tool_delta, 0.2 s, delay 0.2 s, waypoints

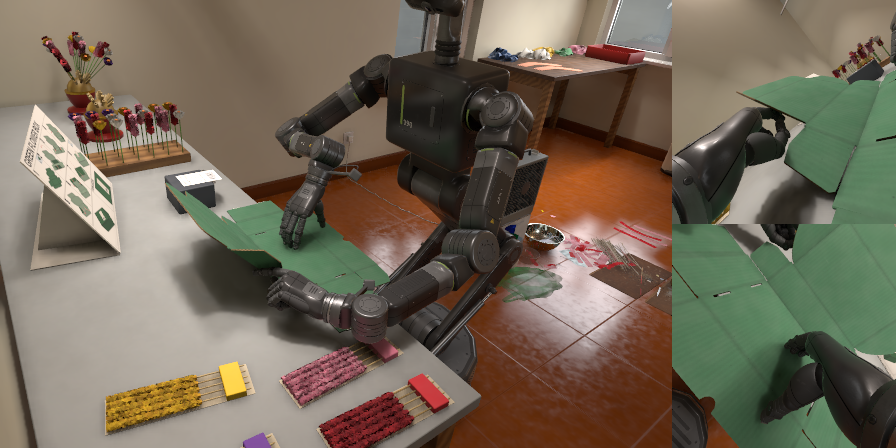R -35 656 1081, 5 99 9, -59 10 -80, 96, tips 16 -12 123, 21 105 124, 4 106 126, -13 107 122, -28 104 102. L -99 640 785, -72 63 29, 59 78 -22, 0, tips 32 -78 94, 28 -109 122, 6 -40 64, -10 -38 58, -22 -37 55. Base. Camera 1439, 3 50 87, 100 -6 0

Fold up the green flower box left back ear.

R500497511506500499500t499500500i500500500m501503501r500500500l500500500 L526487474505507505500t501500500i503495498m500500500r500500500l500500500 B500500500
